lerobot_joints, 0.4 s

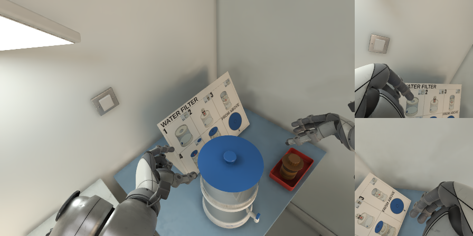R joints 5 19 2 139 5 -99 105, 543 -353 387, 64 47 -61, 32 -88 -34, 66, tips 12 10 134, 25 92 136, 6 92 136, -11 93 131. L joints 56 42 -52 103 -137 43 -83, 641 -53 424, 6 -81 -59, -100 -7 0, 50, tips 11 -6 134, 16 -97 136, 7 -47 80, -11 -43 71. Torso joints 873. Base. Camera 379 54 889, 61 -28 -74, -55 -83 -14
{"right_j1.pos": 5.4, "right_j2.pos": 19.0, "right_j3.pos": 1.5, "right_j4.pos": 138.6, "right_j5.pos": 5.4, "right_j6.pos": -99.0, "right_j7.pos": 104.6, "right_grip.pos": 64, "right_thumb_x.pos": 11.9, "right_thumb_y.pos": 9.7, "right_thumb_z.pos": 134.2, "right_index_x.pos": 24.9, "right_index_y.pos": 92.4, "right_index_z.pos": 135.9, "right_middle_x.pos": 6.2, "right_middle_y.pos": 92.0, "right_middle_z.pos": 135.7, "right_ring_x.pos": -11.3, "right_ring_y.pos": 93.0, "right_ring_z.pos": 131.4, "left_j1.pos": 55.8, "left_j2.pos": 42.3, "left_j3.pos": -51.9, "left_j4.pos": 103.1, "left_j5.pos": -136.9, "left_j6.pos": 42.9, "left_j7.pos": -82.9, "left_grip.pos": 48, "left_thumb_x.pos": 11.3, "left_thumb_y.pos": -5.7, "left_thumb_z.pos": 133.6, "left_index_x.pos": 16.1, "left_index_y.pos": -96.6, "left_index_z.pos": 135.5, "left_middle_x.pos": 6.7, "left_middle_y.pos": -47.3, "left_middle_z.pos": 80.0, "left_ring_x.pos": -10.7, "left_ring_y.pos": -43.1, "left_ring_z.pos": 71.3, "t1.pos": 872.6, "forward.pos": 0.0, "left.pos": 0.0, "turn_left.pos": 0.0}

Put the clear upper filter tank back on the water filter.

{"done": true}
